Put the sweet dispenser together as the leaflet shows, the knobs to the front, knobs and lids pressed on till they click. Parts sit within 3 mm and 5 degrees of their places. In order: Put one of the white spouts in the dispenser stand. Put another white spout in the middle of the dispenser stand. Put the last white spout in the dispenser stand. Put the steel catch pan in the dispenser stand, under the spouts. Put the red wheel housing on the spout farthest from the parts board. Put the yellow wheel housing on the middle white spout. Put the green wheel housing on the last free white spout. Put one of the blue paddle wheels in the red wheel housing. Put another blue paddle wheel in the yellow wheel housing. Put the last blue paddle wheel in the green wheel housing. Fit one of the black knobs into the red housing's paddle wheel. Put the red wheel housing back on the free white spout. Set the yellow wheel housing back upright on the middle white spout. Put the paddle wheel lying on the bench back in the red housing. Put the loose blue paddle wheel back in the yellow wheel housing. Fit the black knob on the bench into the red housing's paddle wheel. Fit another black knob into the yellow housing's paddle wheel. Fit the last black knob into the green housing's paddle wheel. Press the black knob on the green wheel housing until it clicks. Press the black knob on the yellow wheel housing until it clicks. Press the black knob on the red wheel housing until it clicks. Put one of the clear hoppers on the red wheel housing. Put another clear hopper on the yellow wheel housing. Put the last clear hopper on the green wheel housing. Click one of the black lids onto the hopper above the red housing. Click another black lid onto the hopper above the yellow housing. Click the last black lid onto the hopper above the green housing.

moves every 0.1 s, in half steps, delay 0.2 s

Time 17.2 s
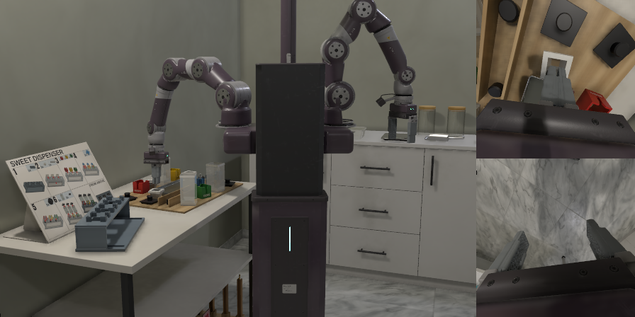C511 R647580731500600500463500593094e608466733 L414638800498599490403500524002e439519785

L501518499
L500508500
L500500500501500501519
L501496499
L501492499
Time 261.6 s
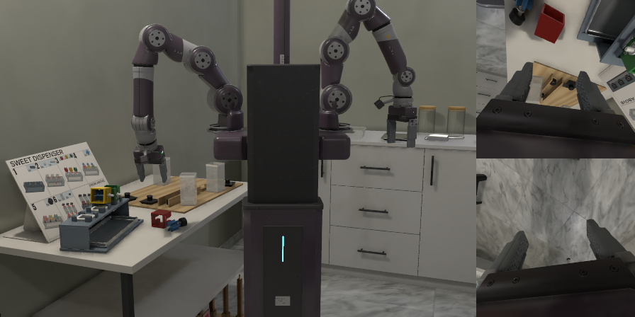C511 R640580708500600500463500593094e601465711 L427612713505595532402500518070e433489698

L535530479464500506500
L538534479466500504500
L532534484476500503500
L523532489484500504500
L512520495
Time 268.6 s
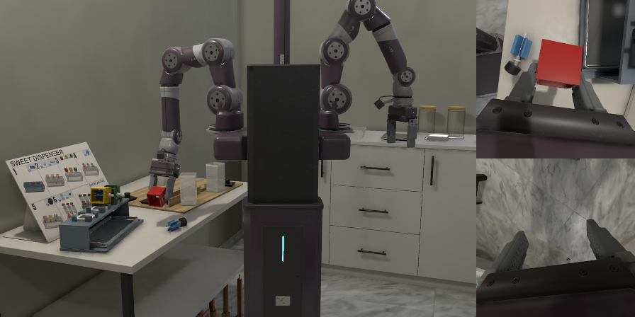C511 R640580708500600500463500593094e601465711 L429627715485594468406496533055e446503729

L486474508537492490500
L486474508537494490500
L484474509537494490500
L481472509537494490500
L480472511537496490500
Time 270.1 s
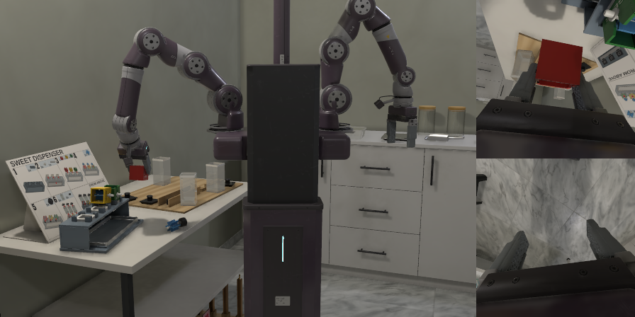C511 R640580708500600500463500593094e602465711 L410602722511577563402499518055e427494693

L474498505
L490500504501500499500
L500500503500500500500
hold
hold
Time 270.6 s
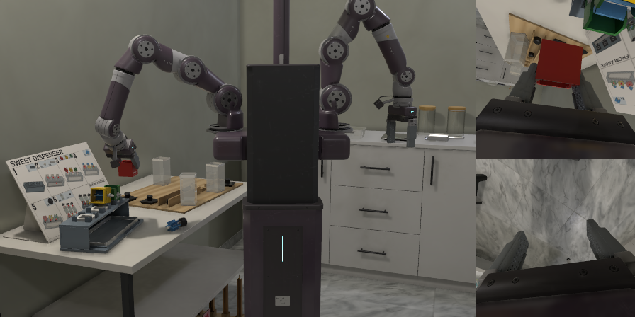C511 R640580708500600500463500593094e601465711 L403600723514569571402500519055e425498692

hold
hold
hold
L501498504
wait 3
B497501500
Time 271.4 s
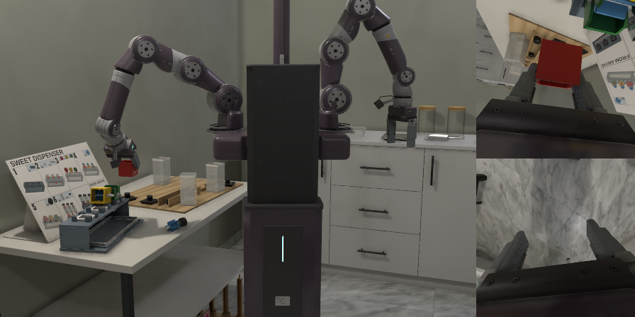C511 R640580708500600500463500593094e601465711 L403600723513570571402500518055e425497692

B489504500
B477509500
B465514500
B454519500
B446522500
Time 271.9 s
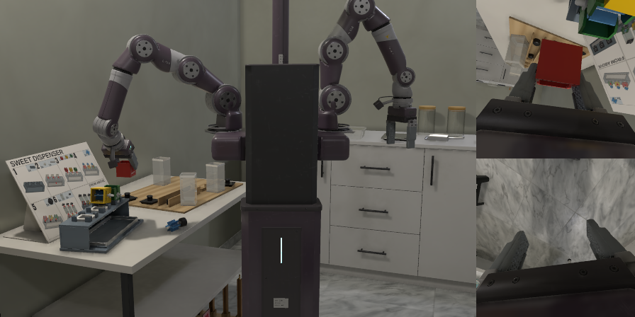C511 R637580701500600499463501593094e598465702 L400599716513570570402500518055e421497684

B442523500
B439524500
B441523500
B445522500
B452519500
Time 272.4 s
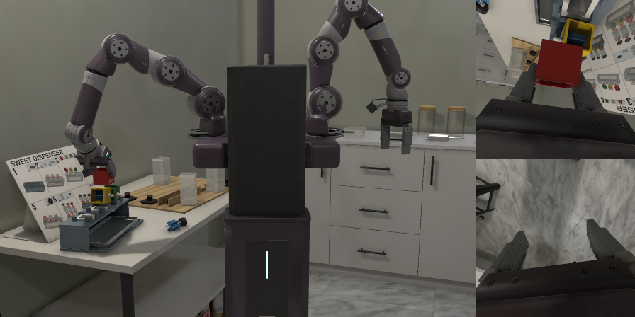C511 R623580670500600500463500593094e585465673 L386600685513569571402500519055e408498654

B459516500
B471511500
B484506500
hold
hold
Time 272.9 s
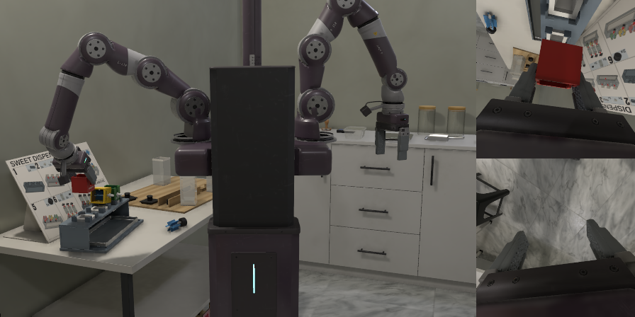C511 R615580651501600500463500593094e577465655 L378600666513569571402500518055e400497636

hold
hold
hold
hold
hold
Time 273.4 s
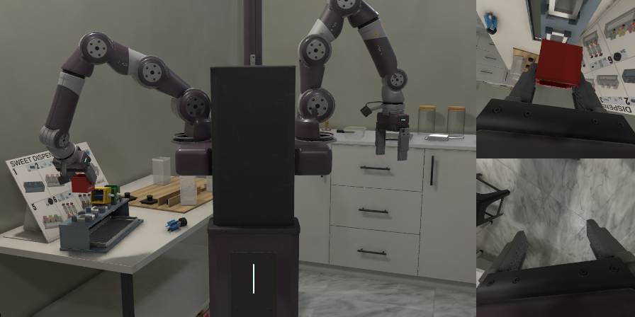C511 R615580652500600500463500593094e577465654 L378600667513570571402500519055e400498636

hold
L503516503
L503534500
L503546500
L501550499501500501500
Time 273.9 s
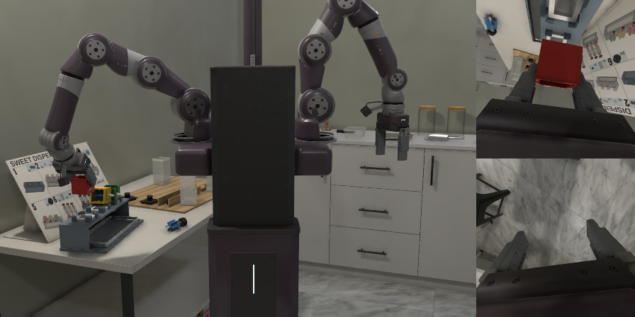C511 R616580652500600500463500593094e577465654 L379603667514569571402500519055e399501635

L503548500
L503542500
L504524502
hold
hold
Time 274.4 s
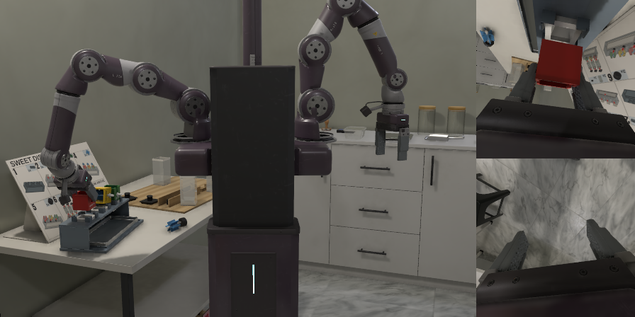C511 R615580652500600500463500593094e577465654 L379614666513569571402499519055e395510633

L501498501
L501500501
L500508500500498500500
L499518501
L499522501
L500520500
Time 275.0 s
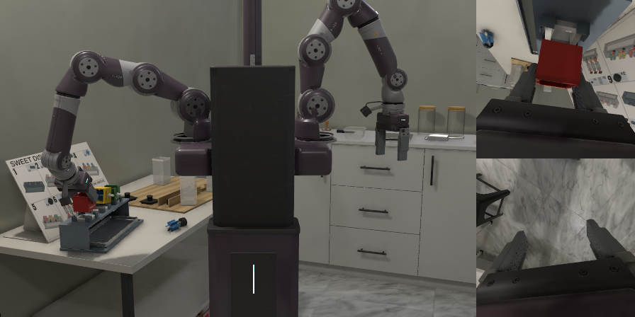C511 R616580652500600500463500593094e577465654 L379616666513569571402499518055e394512633

L501516501
L501512501
L501506501500500500500
hold
hold
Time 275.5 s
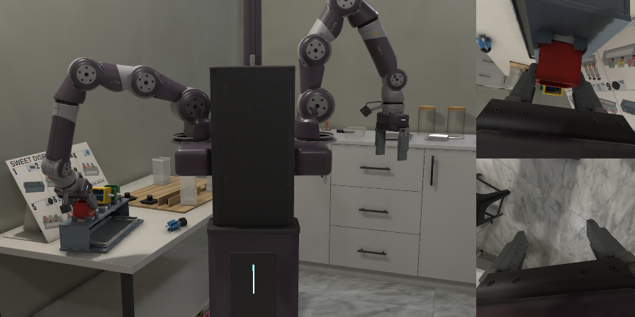C511 R616580652500600500463500593094e577465654 L379620666513569571402500518055e393515632

L501500501500500500510
L501496501500500500508
L501480501
L501464501
L501450501
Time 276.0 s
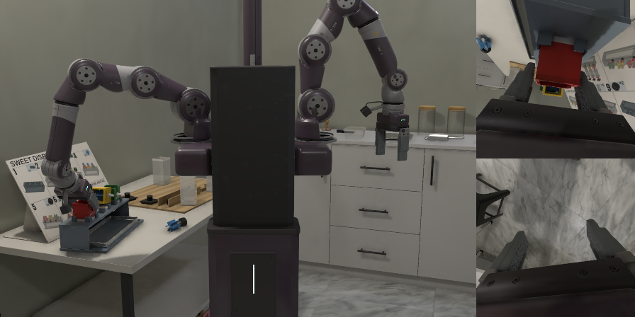C511 R615580652500600500463500593094e577465654 L379620666513569572402500518063e394514632

L503446503
L500450506493498507500
L497458508487498515503
L494468511481496521500
L493476510475496523500
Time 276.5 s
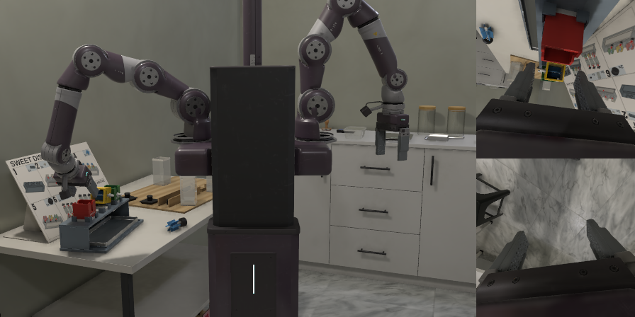C511 R615580652500600500463500593094e577465654 L378608666509572569401497516063e399501635

L493482510472496523500
L494484508471496524500
L494484508471494522500
L494484508470494520500
L493486510468494519500
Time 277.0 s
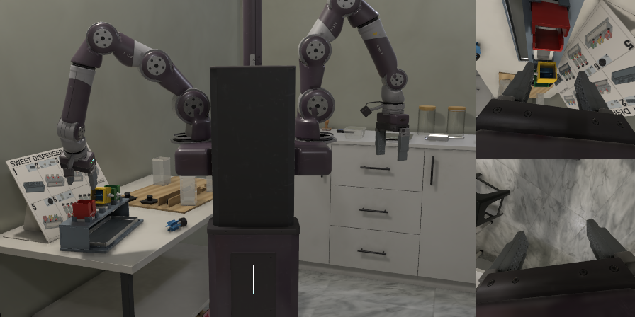C511 R616580652500600500463500593094e577465654 L376603668490586551403480516066e407487646

L493488510467496517500
L495490510465496516500
L495490510467494514500
L495490510466492510500
L497490511466492507500
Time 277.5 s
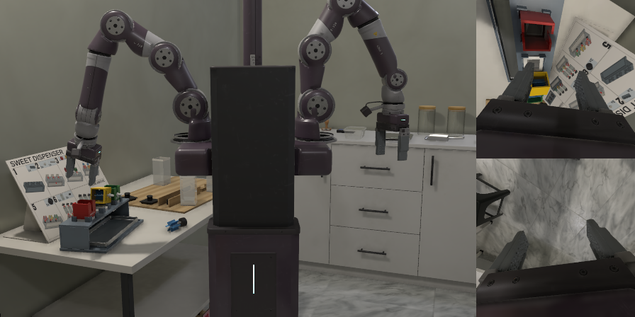C511 R616580652500600500463500593094e577465654 L374600670474594523407469519066e416481659

L498492513464494506500
L498492513465494503500
Re500498500 L498494513465494500500e511514544
L497496514463492499500
L497500514463492496500
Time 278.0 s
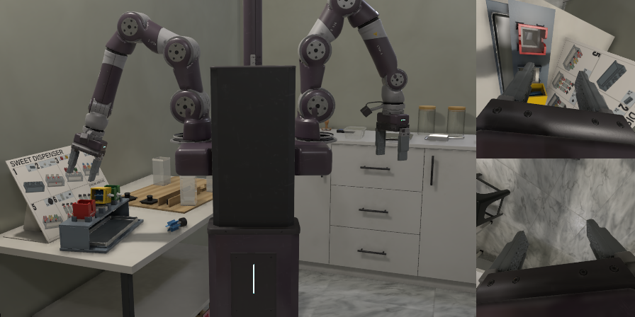C511 R616580652500600500463500593094e577465654 L373598673468594491407471523066e424483671

L497502514463492493500
L500506514465494489500
L500510514466494487500
L502518511468494486500
L503522509472494485500
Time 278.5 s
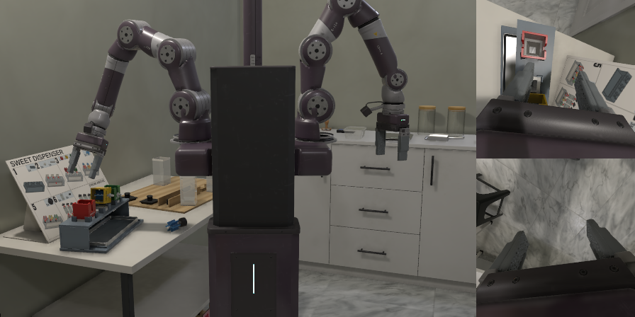C511 R616580652500600500463500593094e577465654 L373598676475588459404485525066e418490684

L503524506479496487500
L503524503488498492500
L501516499494498497500
hold
hold
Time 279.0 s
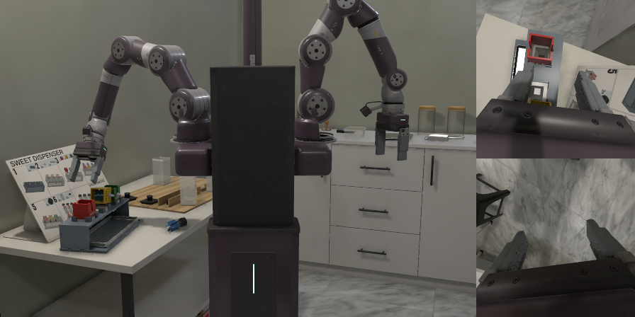C511 R615580652500600500463500593094e577465654 L373605678487580441403500523066e412500692

hold
hold
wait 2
L500498497
hold
hold
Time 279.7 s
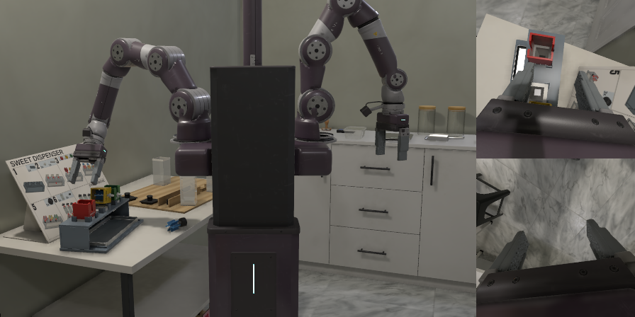C511 R616580652500600500463500593094e577465654 L373605678487580441402500522066e412500692

hold
B504498500
B515494500
B530488500
B542483500
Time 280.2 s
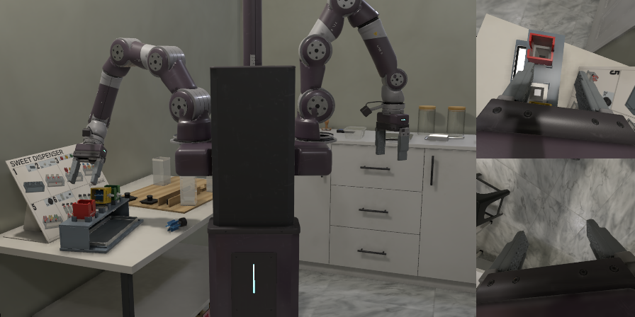C511 R616580653501600500463500593094e578465657 L373605679487580442402500522066e413500694

B545481500
B540483500
B528489500
B512496500
hold
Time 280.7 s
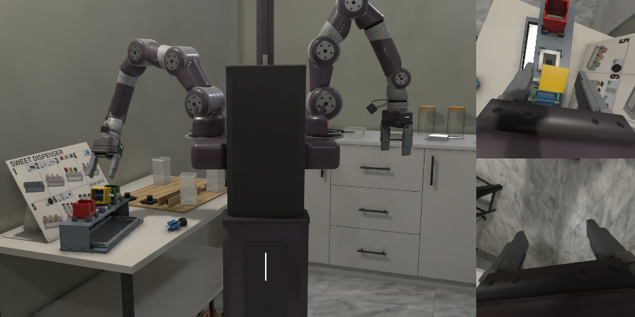C511 R626581676500600499463501593094e587465676 L384604701486579441402500522066e421500714

hold
hold
hold
hold
hold
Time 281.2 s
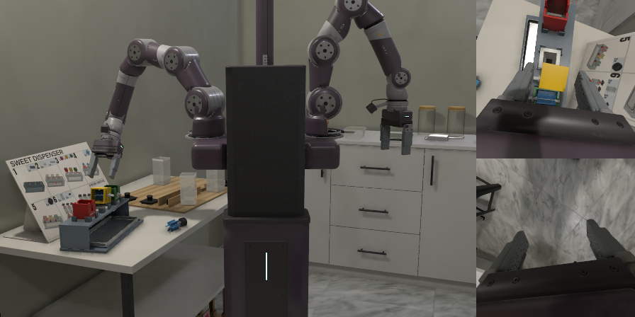C511 R625580674500600500463500593094e587465677 L383605700487580441402500522066e422500715

hold
L500502497
L497512497500502500500
L496524496
L496534496501502499500
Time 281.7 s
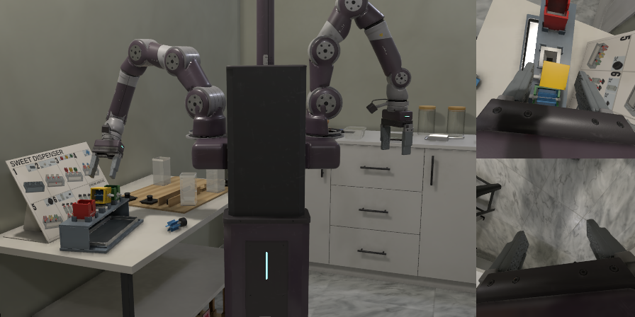C511 R626580674500600500463500593094e587465677 L383606700487580441403500523066e421501715

L497540497
L500534500
L501528501
L501520501
L500512500
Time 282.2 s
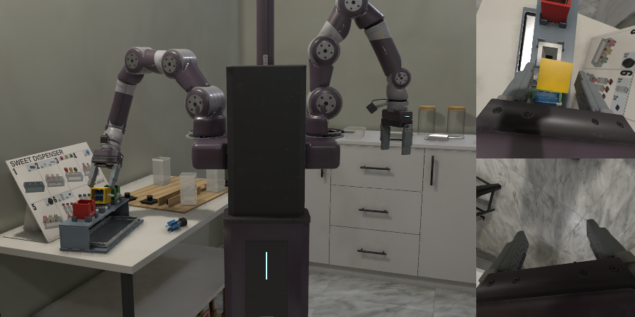C511 R625580675500600500463500593094e587465677 L382615699487580442403501523066e418508716

L501506499
hold
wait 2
L501498501500500500474
hold
hold
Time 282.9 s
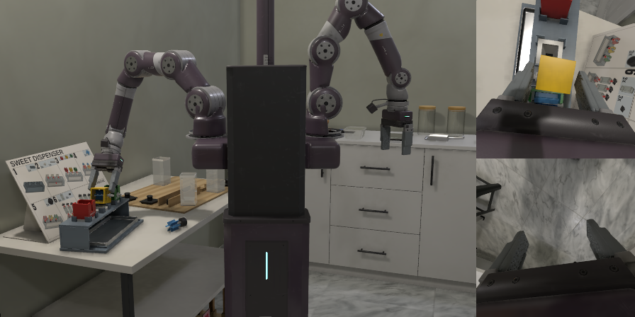C511 R626580675500600500463500593094e587465677 L382617699487580442403501523066e417509716

hold
hold
hold
L500482494
L499468490
L498460483501500501500
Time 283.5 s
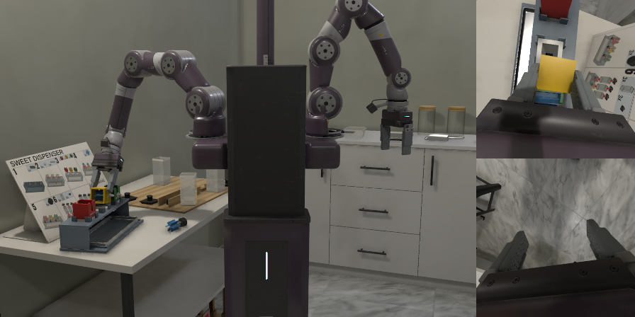C511 R625580675500600500463500593094e587465677 L382616699487580442403501524051e418508716

L498462477506500503500
L497472476515502510500
L494484479526504516500
L494492481530506518500
L496494484532506517500
